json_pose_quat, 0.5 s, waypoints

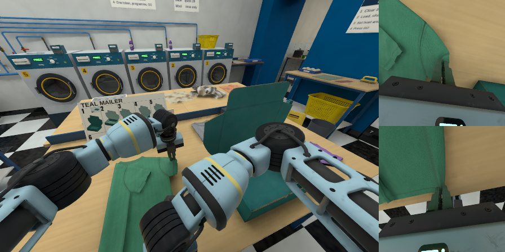R 276 16 37, 0 -2 -100, 20 -98 2, 5. L 599 11 65, 1 -5 -100, 20 -98 5, 4. Base. Head -8 35. Camera 196 -13 522, 81 -11 -57, -14 -99 0
{"right": {"position": [0.276, 0.016, 0.037], "rotation": [0.008, 0.995, 0.099, -0.001], "gripper": 0.005}, "left": {"position": [0.599, 0.011, 0.065], "rotation": [0.023, 0.994, 0.103, 0.000], "gripper": 0.004}, "base": [0.000, 0.000, 0.000], "head": [-0.141, 0.610]}

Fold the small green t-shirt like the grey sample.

{"right": {"position": [0.274, 0.026, 0.055], "rotation": [0.022, 0.995, 0.099, 0.000], "gripper": 0.007}, "left": {"position": [0.592, 0.042, 0.102], "rotation": [0.048, 0.994, 0.103, 0.001], "gripper": 0.006}, "head": [-0.140, 0.613]}
